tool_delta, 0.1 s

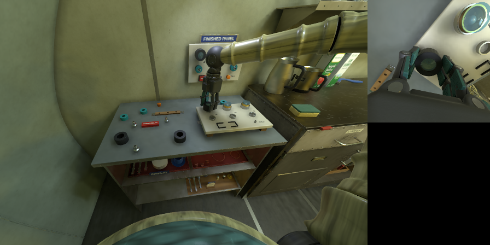R 135 355 572, 0 100 0, 56 0 -83, 54. Base. Head -8 40. Camera 437, 0 64 76, 100 0 0

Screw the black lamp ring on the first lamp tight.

R498500499500500555496 B500500500
